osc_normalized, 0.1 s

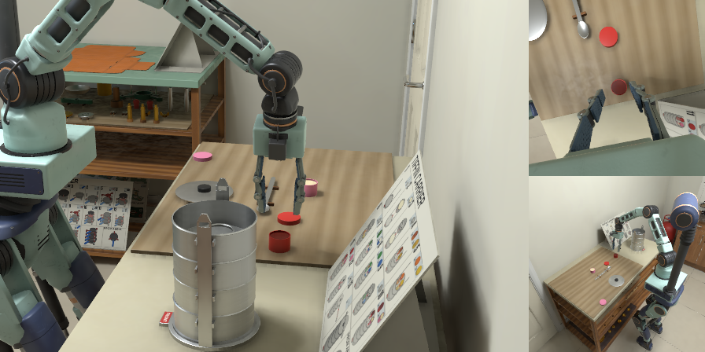R 572 -80 963, -1 21 -98, 100 3 0, 57. Base. Camera 748 -1457 1552, -14 92 -36, 99 16 2

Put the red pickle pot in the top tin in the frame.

[0.007, -0.008, -0.084, 0.000, 0.000, 0.000, 0.18, 0.000, 0.000, 0.000]
